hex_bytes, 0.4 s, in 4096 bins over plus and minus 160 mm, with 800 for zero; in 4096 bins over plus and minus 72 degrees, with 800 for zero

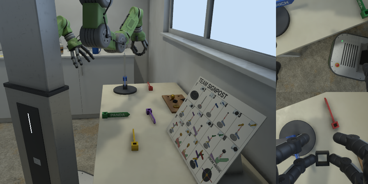R 12 250 1456, 10 93 35, 98 -3 -21, 33, tips 19 -25 147, 18 24 147, -18 18 147, -18 -17 147. L -320 284 1304, 50 86 -12, -27 3 -96, 126, tips 18 74 147, 18 -74 147, -18 -74 147, -18 74 147. Base. Camera 538, 0 34 94, 100 0 0

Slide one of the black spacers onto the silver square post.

9573B86C487C7FE6F2BD78008008008008008008008008008008008007FD7FF7FE800800800000800800800800800800800800800800800800800800800
